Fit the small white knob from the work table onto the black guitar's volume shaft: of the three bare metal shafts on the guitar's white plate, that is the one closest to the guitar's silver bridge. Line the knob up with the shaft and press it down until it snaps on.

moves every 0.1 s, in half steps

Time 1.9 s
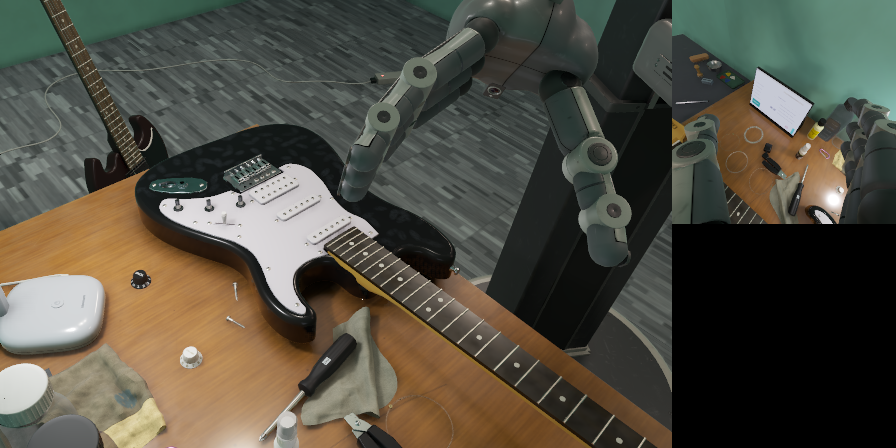C543 R530561328475548416403486521152t500408676i530590678m500590678r470590678e608451403

hold
Ri500503499r500503499
Ri500513494r500513494
Ri500520490r500520490
Ri500527483r500527483
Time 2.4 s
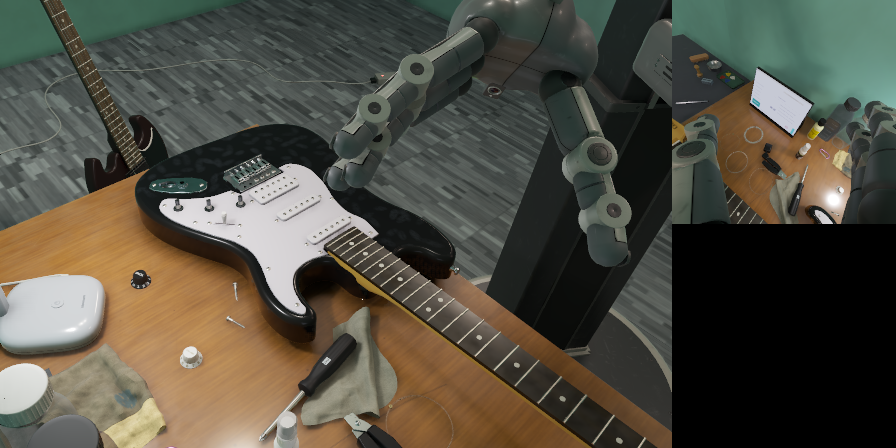C543 R530561328475548416403486521152t500408676i530602673m500590678r470602673e608451403

Ri500521485r500521485
Ri500514489r500514489
Ri500507494r500507494
hold
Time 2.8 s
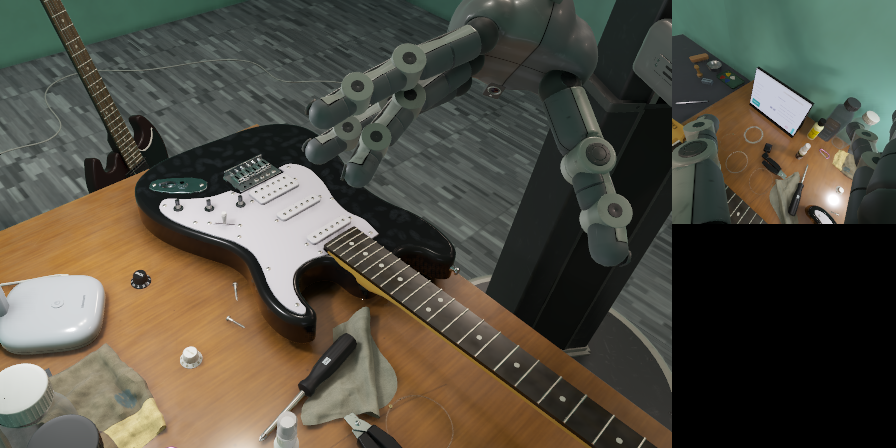C543 R530561328474548416403486521152t500407676i530624658m500590678r470624658e608451403

Rt500501500m500499500
R498500501t500509500m500491500
R494502502t500512500m500488500
R487504505502502499500t500511499m500489499
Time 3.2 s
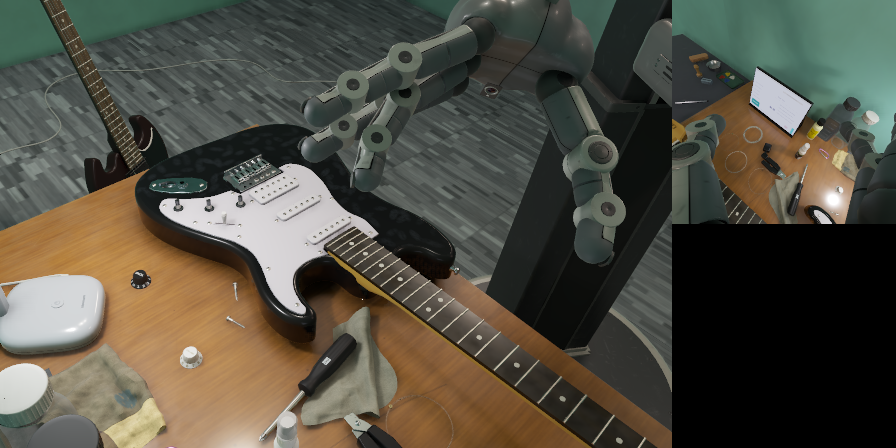C543 R529561328474548416403486521139t500417677i530624657m500579679r470624657e607452403

R481508508503504498500t500509499m500490499
R473510511505506496500t500507500m500489500
R466514514503508495500t500507500m500488500
R460520516507510492500t500507500m500488500
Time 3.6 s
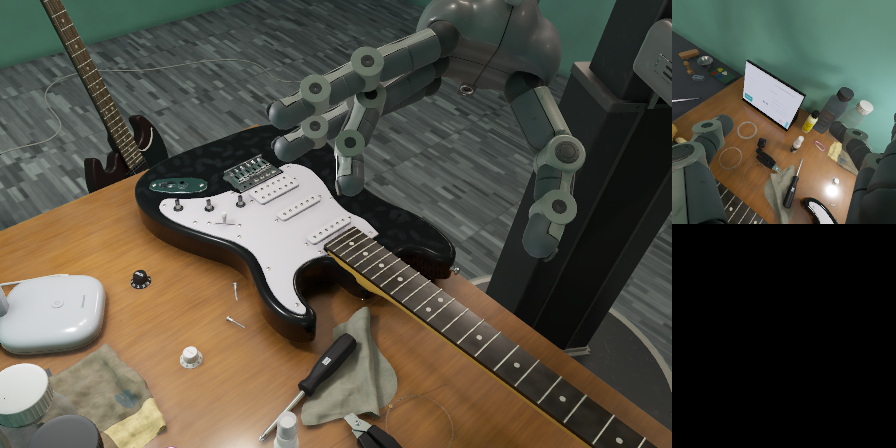C543 R522564331472552419404489526117t500426676i530624657m500566678r470624657e604453402

R454524519509514493500t500507500m500488500
R451526518511516491500t500508500m500488500
R451528518510518490500t500508499m500488500
R455528517511518489500t500509500m500488500
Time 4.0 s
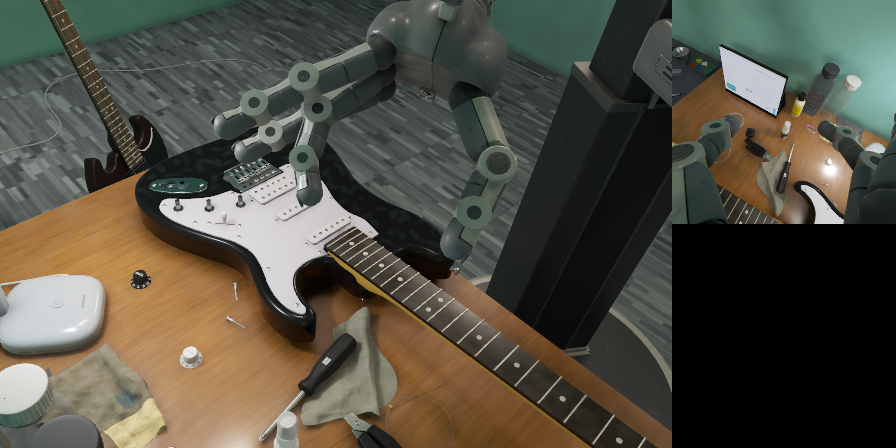C543 R511570335467560427407494537093t500435676i530624657m500551678r470624657e599455399

R460528516513518490500t500509500m500488500
R461528515513518490500t500510500m500488500
R461530515511518489500t500510500m500488500
R463530514511518489500t500510500m500495500
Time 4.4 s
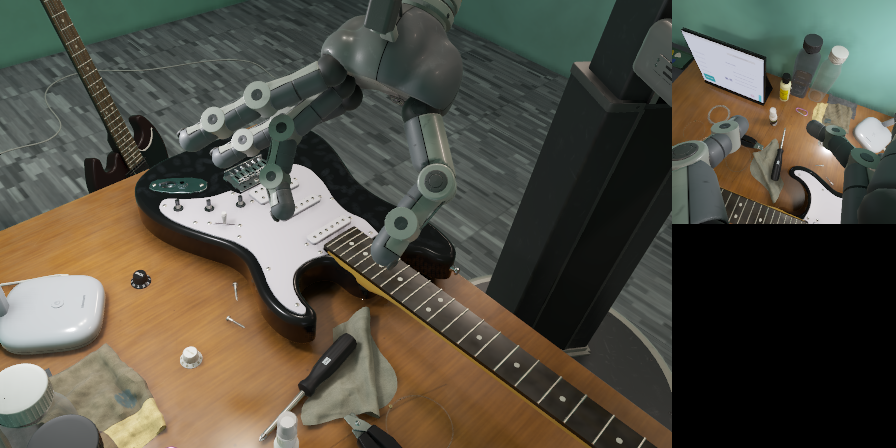C543 R502577339464569437412499548069t500445676i530624657m500537678r470624657e595458396

R466530512511518491500t500510500m500495500
R466532512511516491500t500511500
R466532512513516490500t500512500
R467534510511518489500t500512500
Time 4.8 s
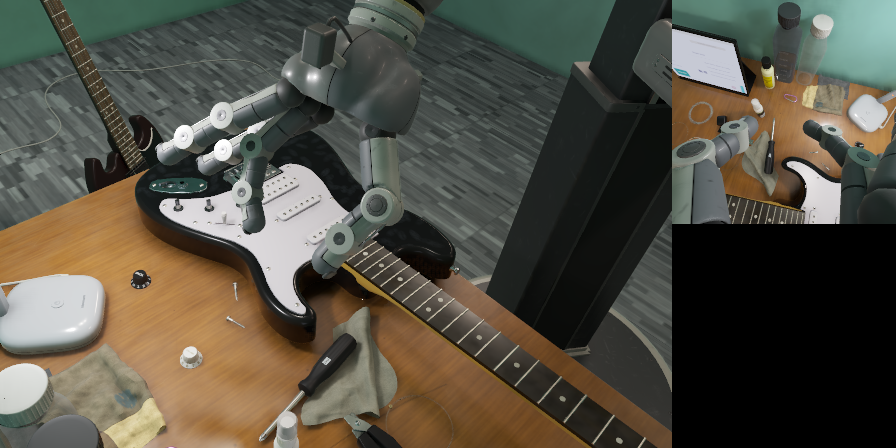C543 R494585342463577448419501559053t500457676i530625657m500534678r470625657e590462391

R469534509511518489500t500503499i500499501m500493498r500499501
R470536511513518490500t500511497i500494505m500479494r500494505
R469540512513518490500t500504499i500500501m500496499r500500501
R469542512511518491500t500502500i500502499m500508502r500502499
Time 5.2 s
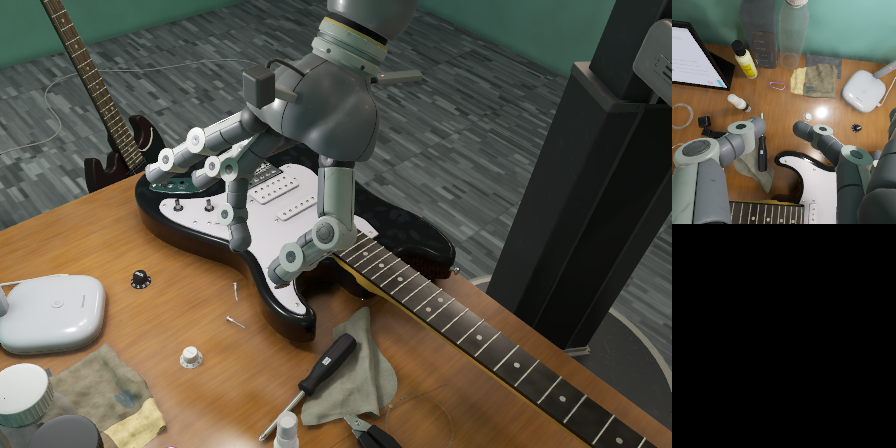C543 R487593345463584460428502570035t500465675i530622659m500523675r470622659e586468383

R467544510510518490500t500499501
R469548509511516489500
R469552509513516490500
R470554511511516491500i500502498r500502498
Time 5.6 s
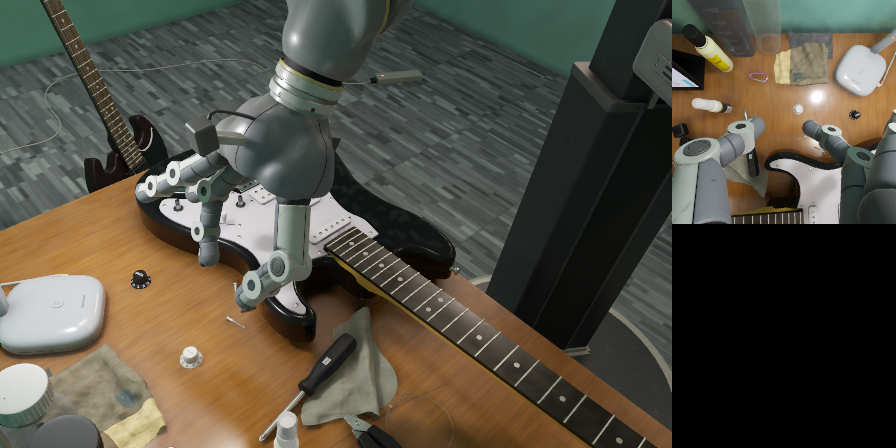C543 R480605347466590472438501578046t500464675i530623659m500533678r470623659e580478372

R471556512509516493500
R475554510508512494500
R479548506505508496500
R482542506503504498500
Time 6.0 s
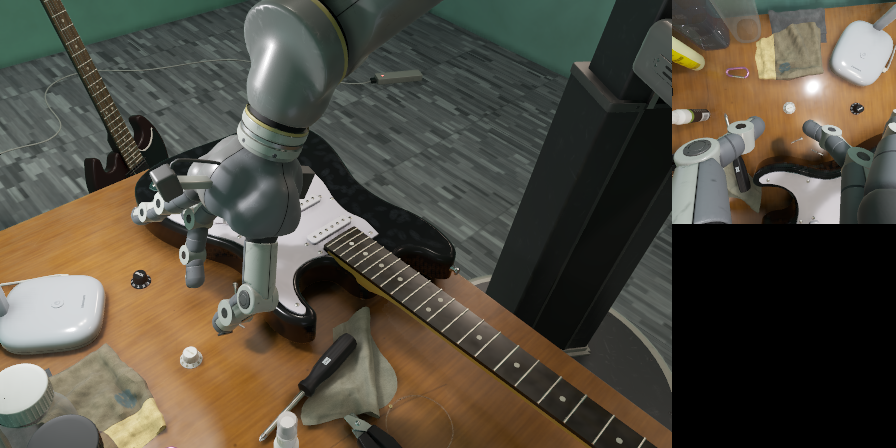C543 R475616349469593479444500583046t500464675i530623659m500534678r470623659e575490364

R486536508
R489530506
R492524503
R496518501
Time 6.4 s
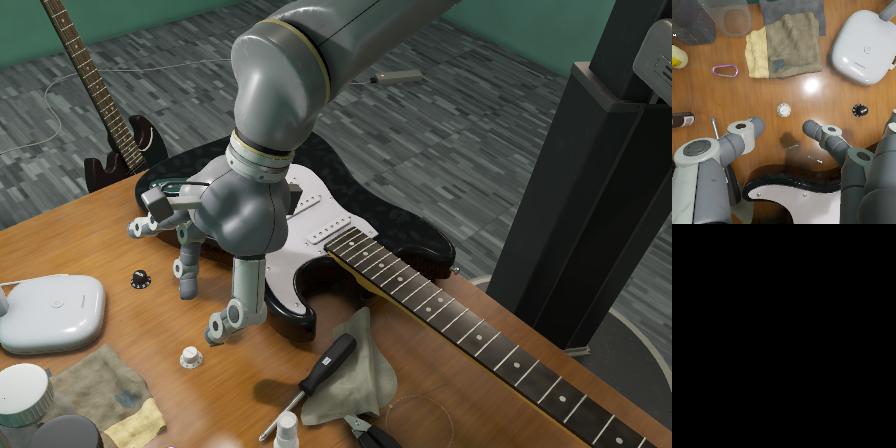C543 R473623350469593479444500583046t500464675i530623659m500534678r470623659e570495364

R497512500
hold
R501502502
R501500502
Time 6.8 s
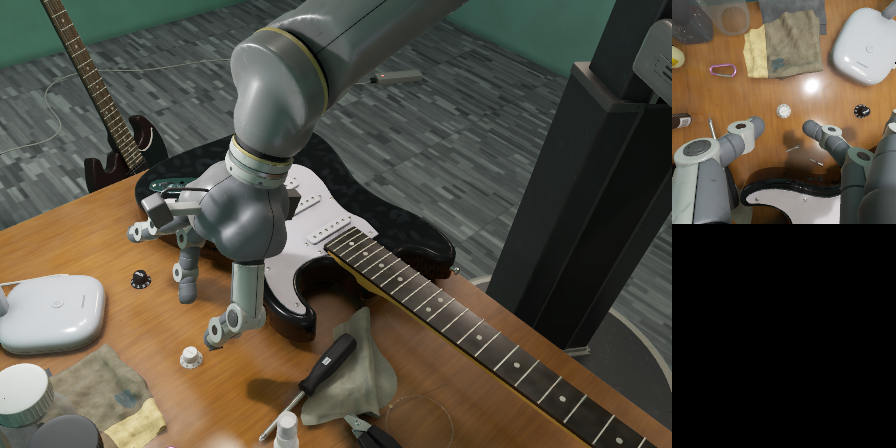C543 R473624350469593479444500583046t500464675i530623659m500534678r470623659e570496364

hold
Ri500502498m500499500r500502498
R499504498t500508500m500495500
R495510497t500509500
R491520495t500504500m500495500
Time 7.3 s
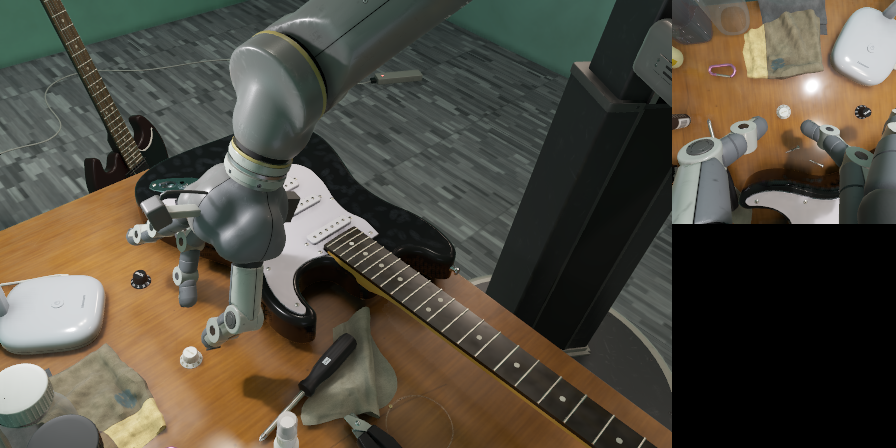C543 R472625350469593479444500583038t500469676i530622659m500530678r470622659e569497364

R487532493t500504500m500495500
R487538493m500496500
R488538494t500504500i500502498m500495499r500502498
R493532495t500512497i500499501m500482494r500499501
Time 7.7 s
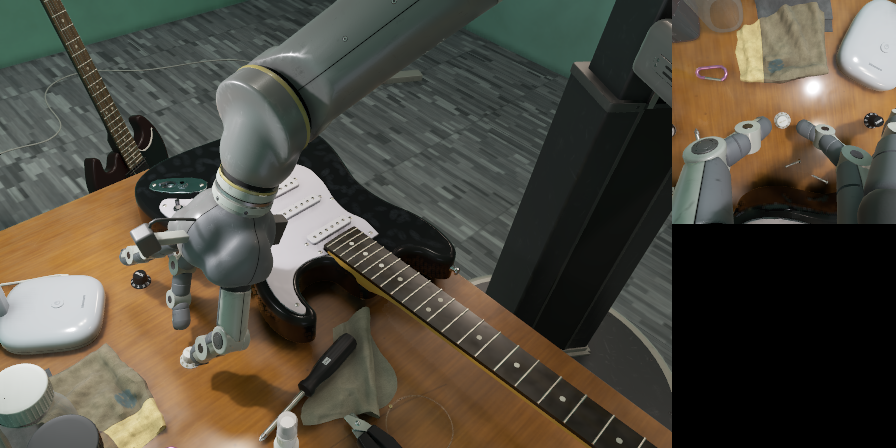C543 R469632349469593479444500583030t500473675i530622659m500525678r470622659e565504363

R498526497t500504499i500502498m500493498r500502498
R500520500t500510497i500499501m500486496r500499501
R498512501t500495502i500504496m500509504r500504496
R498506501
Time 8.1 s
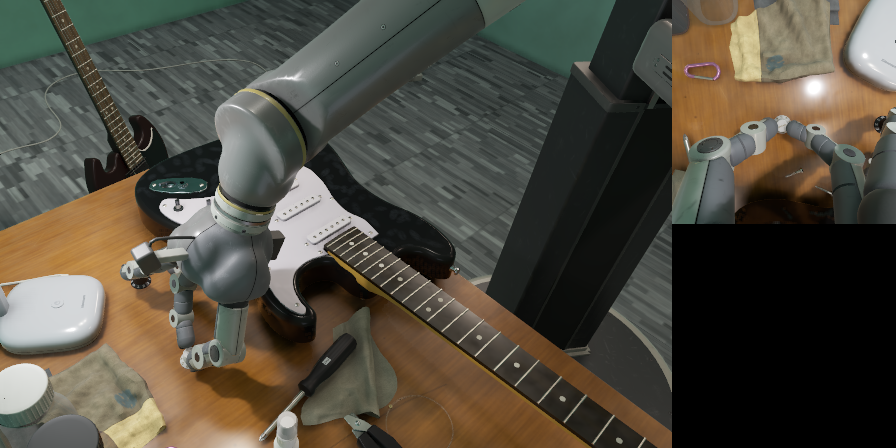C543 R469637348469593479444500583009t500480674i530621661m500513674r470621661e564507363

Rt500492502m500513504
Rt500496501i500505496m500505501r500505496
Rr500503497
Rt500501500i500502498m500498500
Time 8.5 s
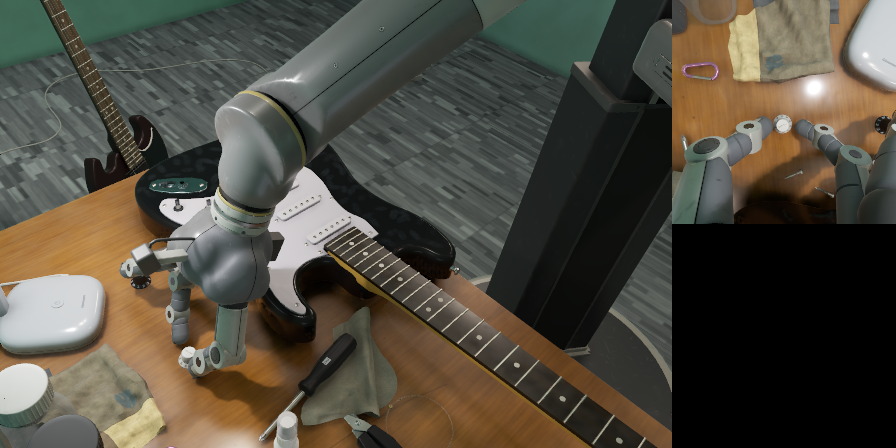C543 R469638348469593479444500583028t500474676i530624658m500525678r470623658e564508363

Rt500505500m500494500r500501499
hold
Rt500505500m500494500
R499500498t500505500m500494500
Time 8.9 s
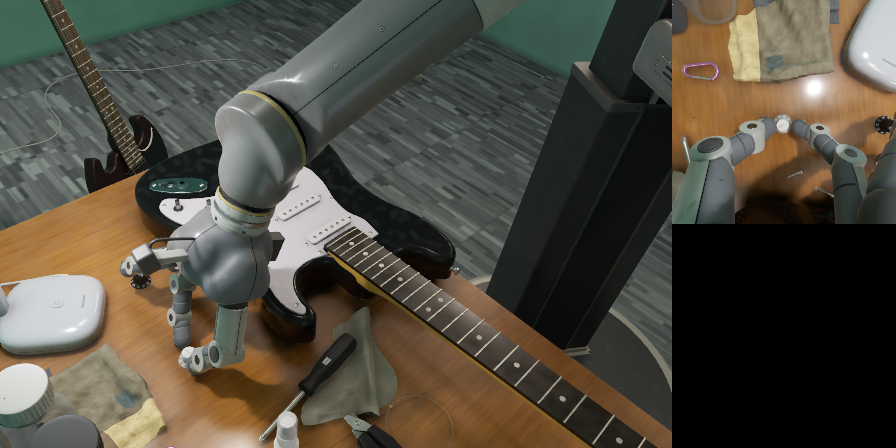C543 R469638348469593479444500583019t500477676i530624657m500520678r470625657e564508363

Rt500505500m500494500
Rt500502500m500498500
Rt500502499i500499501m500495498r500498502
Rt500505498i500493506m500490496r500493506
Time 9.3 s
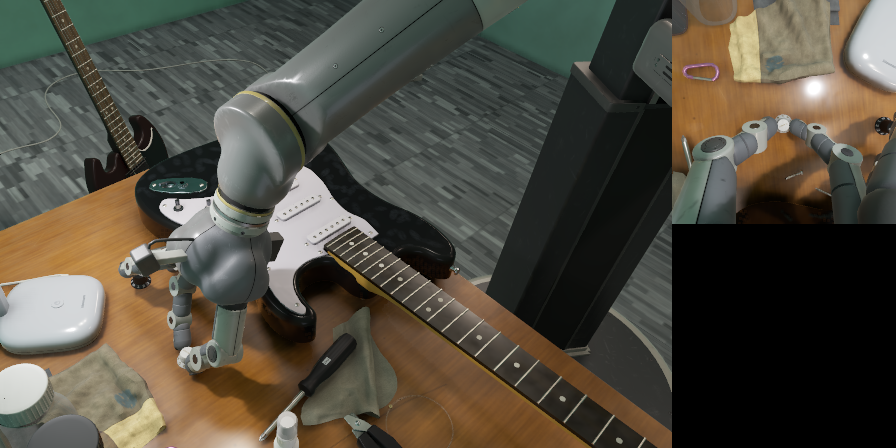C543 R468638348469593479444500583013t500480676i530624658m500516679r470624657e564508363

Rm500490496r500493506
Rt500507498i500492506m500490496r500492506
Ri500492506r500492506
Ri500492506r500492506
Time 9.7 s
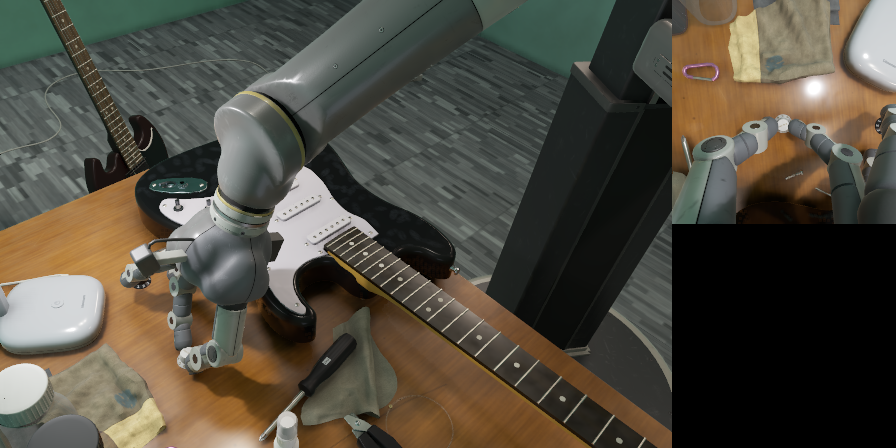C543 R468638348469593479444500583011t500481676i530615665m500515678r470615665e564508363

Rt500506498i500492505r500492505
Ri500492505r500492505
Ri500492505r500492505
Ri500492505r500492505
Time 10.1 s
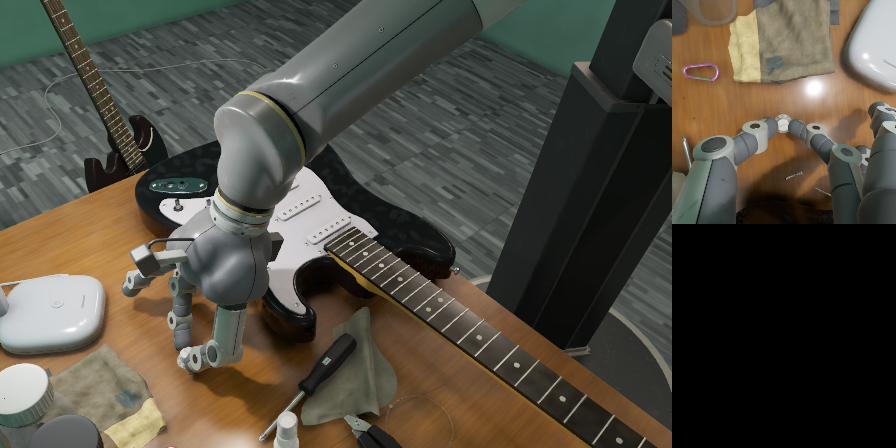C543 R468638348469593479444500583011t500481676i530604672m500515678r470605671e564508363

Ri500493504r500492504
hold
hold
R503494500i500498500r500494503
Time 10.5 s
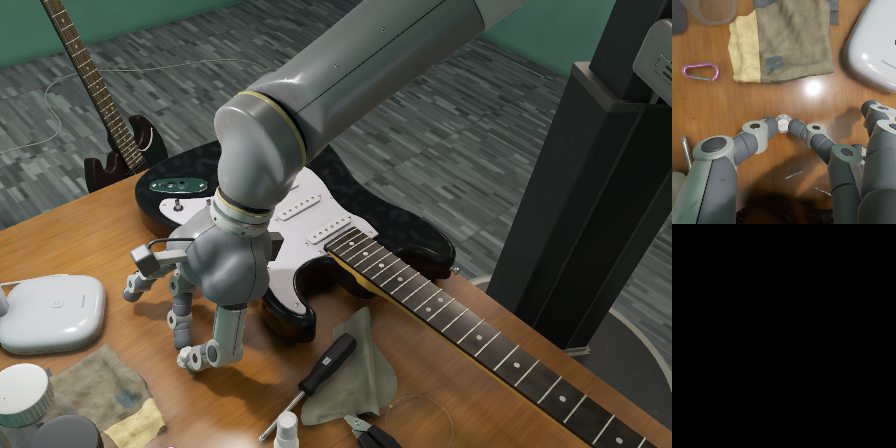C543 R469638348469593480444500583011t500481676i530599675m500515678r470600674e564508363

R501482502
R501462507498502501500i500498501r500495502
R503446513i500498501
R509436531
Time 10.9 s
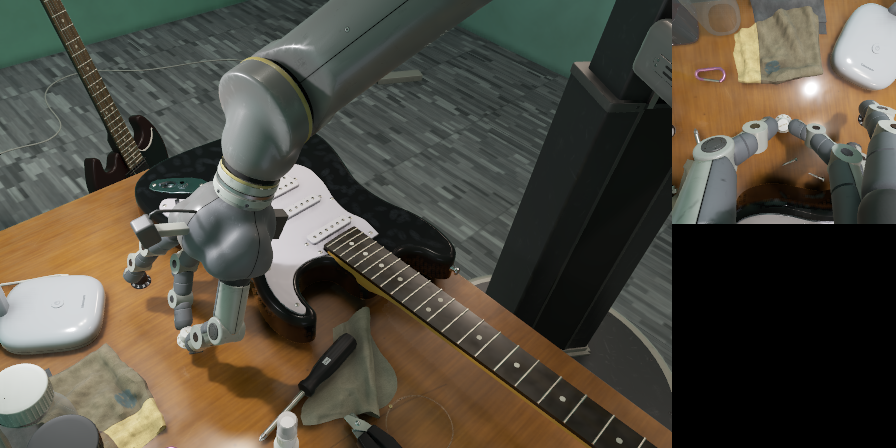C543 R469630350468592479445500584011t500481676i530596676m500515678r470594676e566502364

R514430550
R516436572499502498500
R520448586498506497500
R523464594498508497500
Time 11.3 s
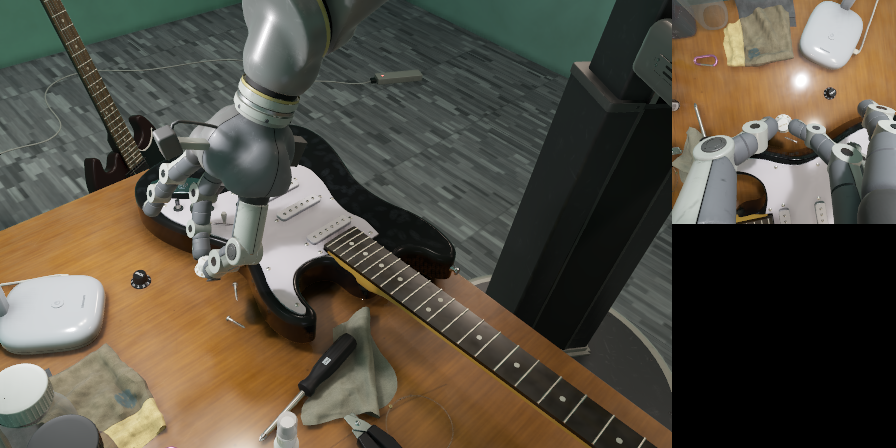C543 R473616367468592479448501585011t500481676i530595676m500515678r470594676e570489372

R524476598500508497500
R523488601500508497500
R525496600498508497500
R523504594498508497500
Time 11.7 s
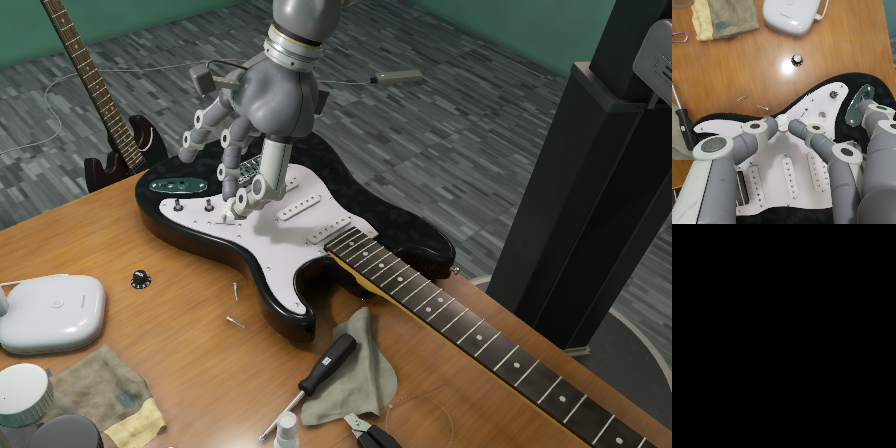C543 R479613389468593480453503588011t500481676i530595676m500515678r470594676e570481383

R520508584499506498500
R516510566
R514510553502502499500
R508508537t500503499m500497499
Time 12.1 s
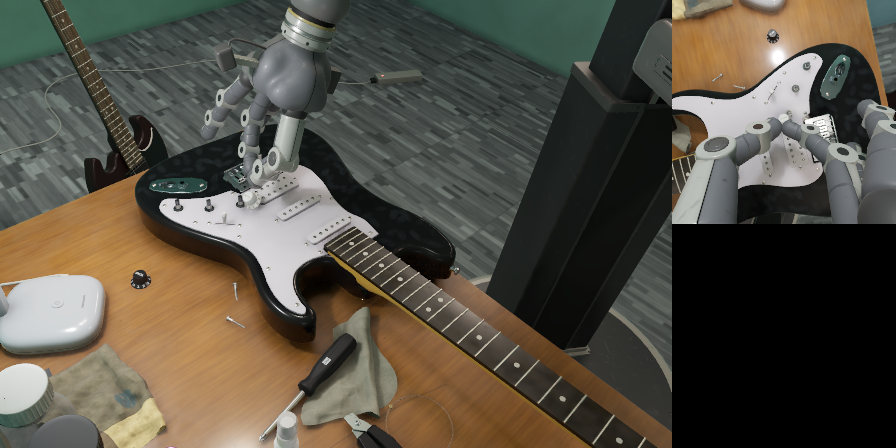C543 R482615402468593480455503589000t500485674i530595676m500507675r470594676e568480392

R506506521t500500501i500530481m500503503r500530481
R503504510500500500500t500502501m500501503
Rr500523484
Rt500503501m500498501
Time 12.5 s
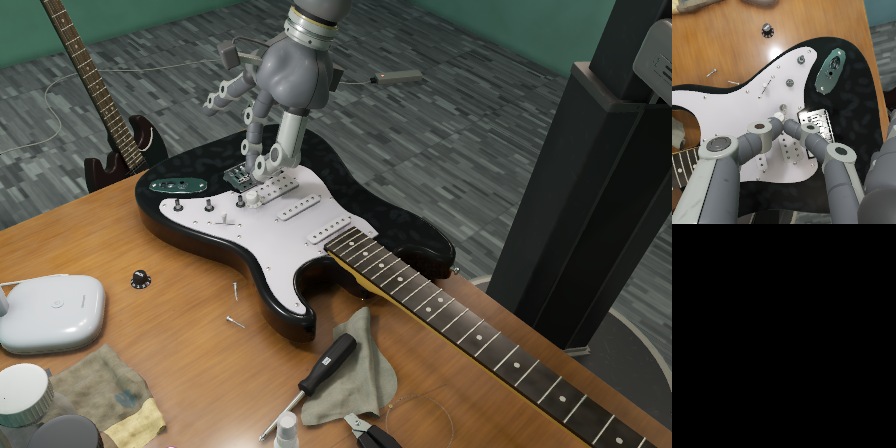C543 R482616405468593481455503589000t500487675i530623658m500509678r470623658e568480394

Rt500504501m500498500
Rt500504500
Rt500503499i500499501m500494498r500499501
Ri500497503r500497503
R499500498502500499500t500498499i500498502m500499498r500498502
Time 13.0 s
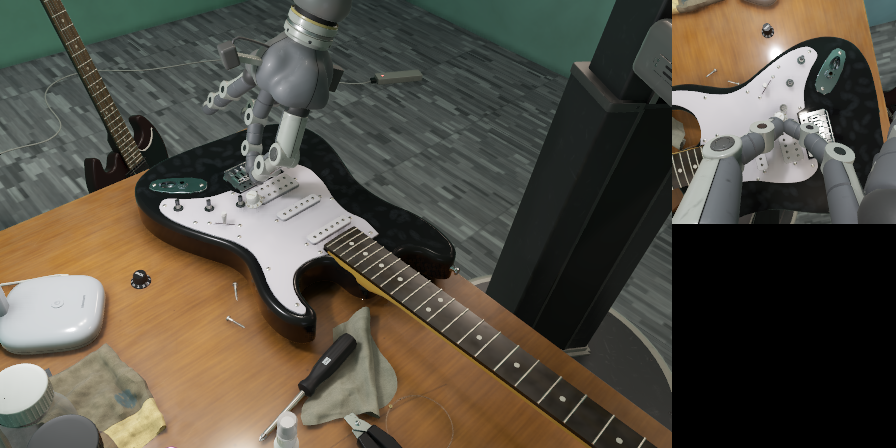C543 R482616405468593481456503589000t500488676i530624658m500508679r470624658e568480393

R498502497503500498500t500491499i500500499m500509499r500500499
R497504492505500493500t500488500i500502498m500514500r500502498
R495504491508500491500t500489500i500503497r500504496
R495504491511500489500i500503497r500503497
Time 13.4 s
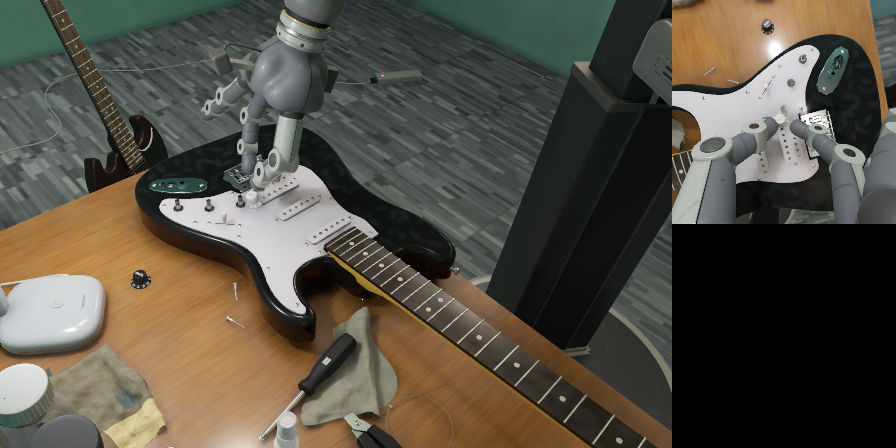C543 R482617404472595485456502590018t500478676i530621660m500519678r470621660e567482389

R495506491511498489500i500505496m500503500r500505496
R495508494513498487500r500503497
R496508495514500489500i500503497r500505496
R498510494514500489500r500504496
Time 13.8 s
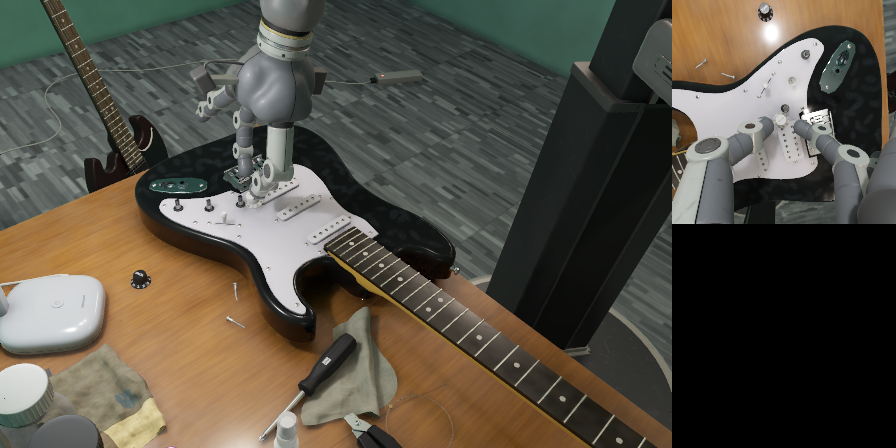C543 R481619403481598494455497589024t500475676i530625657m500522678r470622660e566489379

R498512497511500489500r500503497
R497514500507500492500
R499514498505500496500
R502512499
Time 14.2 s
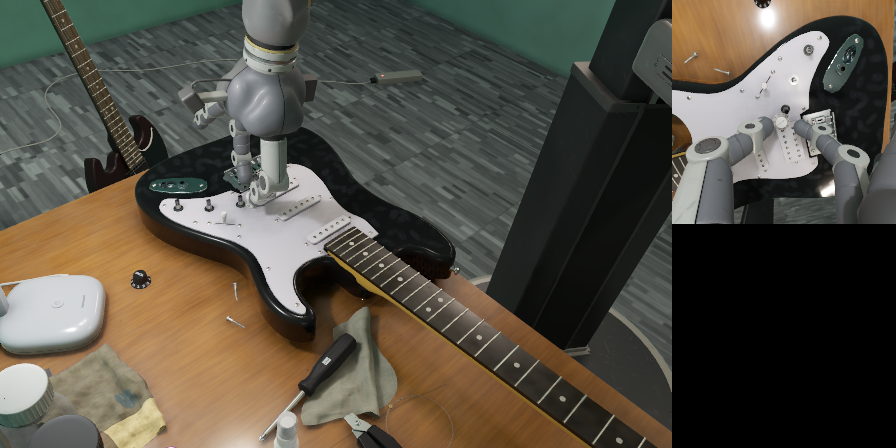C543 R481622402487599500455494589024t500475676i530625657m500522678r470625657e564494375

R502510499
R500508500
R500506500
R500506500
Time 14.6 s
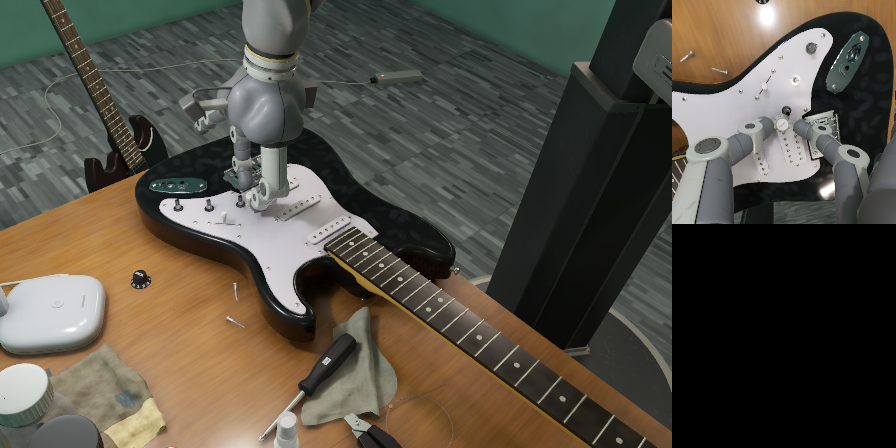C543 R481623402487599500455494589024t500475676i530625657m500522678r470625657e564496374

hold
hold
hold
R500500500t500505500m500495500
R500502500
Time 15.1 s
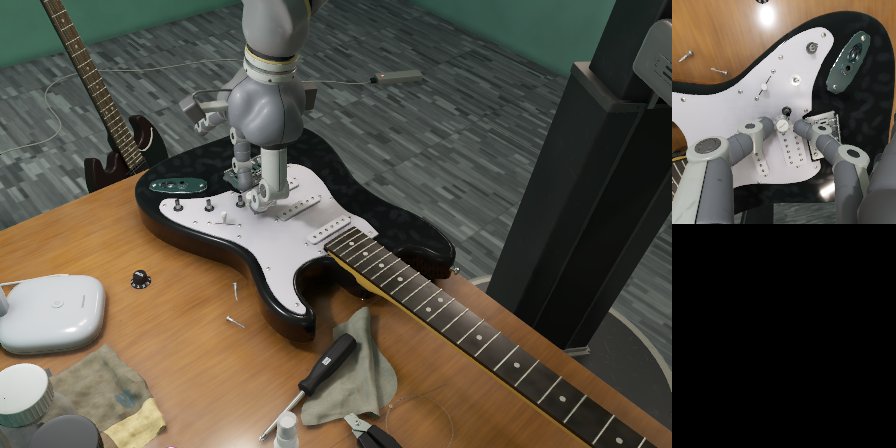C543 R481624402487599500455494589022t500476676i530625657m500521678r470625657e563496374

Rm500495500
Rt500505500m500495500
R500500500t500505500m500495500
Rt500501500m500497499
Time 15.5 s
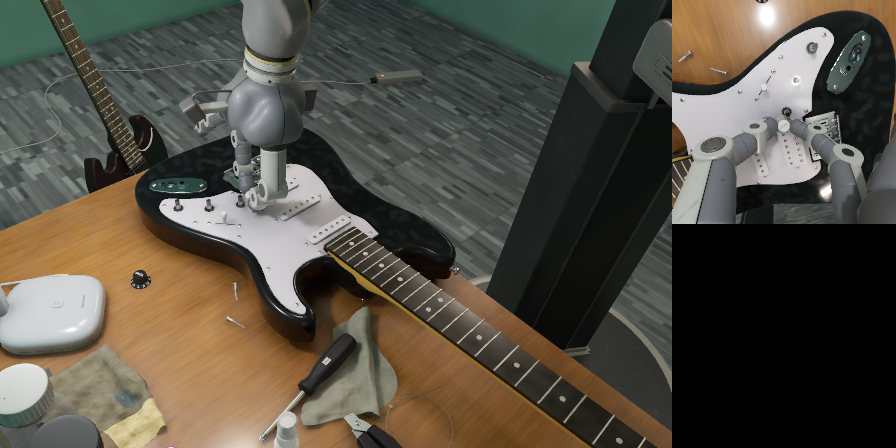C543 R481624402487599500455494589013t500481676i530625657m500517679r470625657e563496374

Rt500503499i500496503m500493497r500496503
Rt500505498i500493506m500490496r500493506
Ri500492506m500491496r500492506
Rt500507498i500492506m500490497r500492506
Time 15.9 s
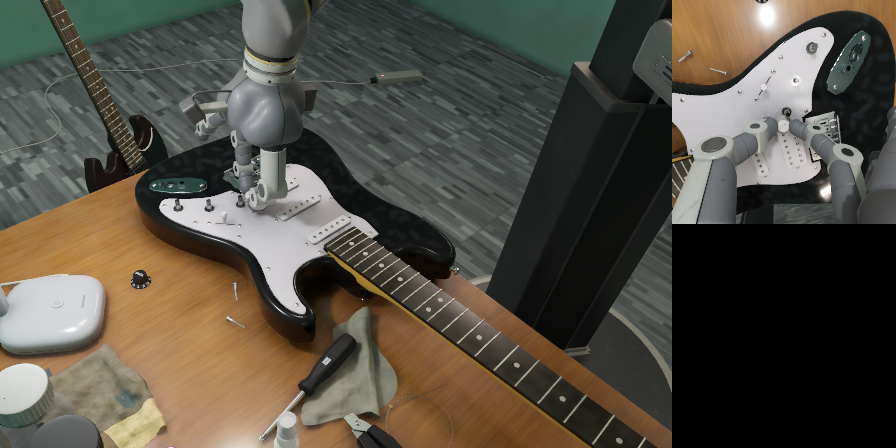C543 R481624402487599500455494589012t500481676i530619662m500516678r470619662e563496374

Ri500492506r500492506
Ri500492505r500492505
Ri500492505m500490496r500492505
Ri500492505r500492505
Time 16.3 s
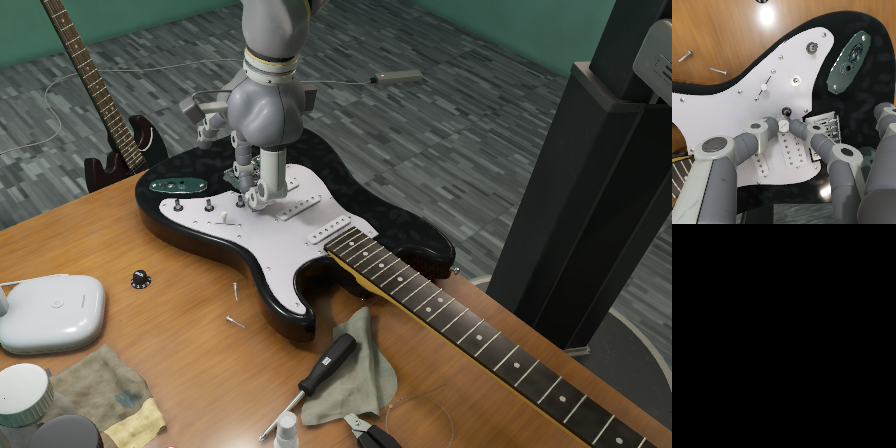C543 R481624402487599500455494589011t500481676i530609669m500516679r470609668e563496374

Ri500492505r500492505
R500494500i500492505r500492504
R500486500498500501500i500491504r500491504
R502476503493498508500
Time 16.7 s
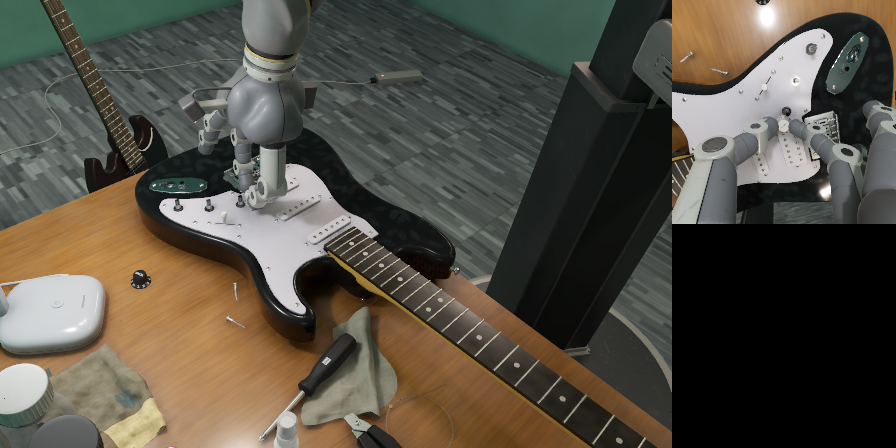C543 R481623402487599500455494589011t500481676i530600674m500516678r470600673e564495375

R505472506486498514500
R506474511478498520500
R505480513474498523500
R505486513479500519500
